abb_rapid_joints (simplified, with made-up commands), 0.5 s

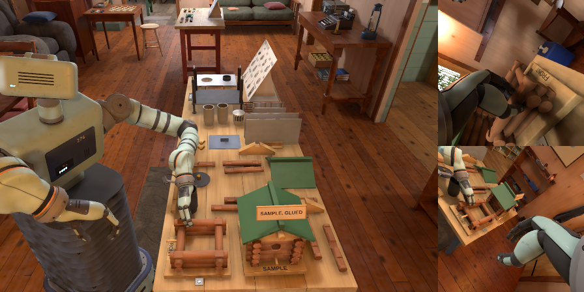R joints 109 87 -65 102 137 -83 24, 529 -232 331, 0 0 -100, 71 71 0, 32, tips 13 17 104, 17 62 105, 3 62 105. L joints 53 51 -42 118 60 -56 21, 539 65 73, 37 -16 -91, -46 83 -33, 21, tips 13 -22 105, 18 -56 105, 3 -55 106. Torso joints 152. Base. Camera 941 -458 836, -40 71 -58, 88 48 0
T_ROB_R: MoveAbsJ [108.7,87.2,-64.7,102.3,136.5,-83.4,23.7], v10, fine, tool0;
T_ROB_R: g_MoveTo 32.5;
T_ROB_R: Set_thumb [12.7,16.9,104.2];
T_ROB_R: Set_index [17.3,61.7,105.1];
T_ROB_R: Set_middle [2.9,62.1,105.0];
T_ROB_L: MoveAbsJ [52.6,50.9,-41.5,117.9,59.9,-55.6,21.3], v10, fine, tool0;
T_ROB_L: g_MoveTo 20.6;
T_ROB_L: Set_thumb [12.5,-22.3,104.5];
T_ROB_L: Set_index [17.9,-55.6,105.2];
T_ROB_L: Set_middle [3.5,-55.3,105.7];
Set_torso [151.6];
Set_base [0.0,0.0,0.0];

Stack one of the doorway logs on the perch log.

T_ROB_R: Set_thumb [12.5,17.0,104.2];
T_ROB_R: Set_index [17.2,61.4,105.1];
T_ROB_R: Set_middle [2.9,61.7,105.0];
T_ROB_L: MoveAbsJ [53.1,51.2,-41.4,118.1,60.6,-56.1,21.7], v10, fine, tool0;
T_ROB_L: g_MoveTo 33.3;
T_ROB_L: Set_thumb [12.4,-16.5,104.7];
T_ROB_L: Set_index [18.1,-61.2,105.3];
T_ROB_L: Set_middle [3.2,-63.4,105.6];
